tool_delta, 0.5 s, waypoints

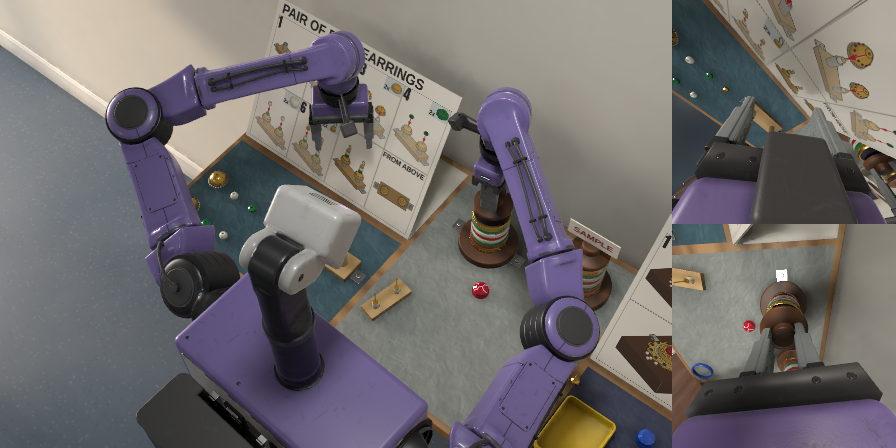R 189 1293 918, 0 100 0, 54 0 84, 31. L -70 1277 1043, 0 100 0, 100 0 -1, 80. Base. Camera 1445, -5 83 56, 100 7 0

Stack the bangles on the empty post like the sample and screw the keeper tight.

R501499511500500500489 L500500500 B500500500
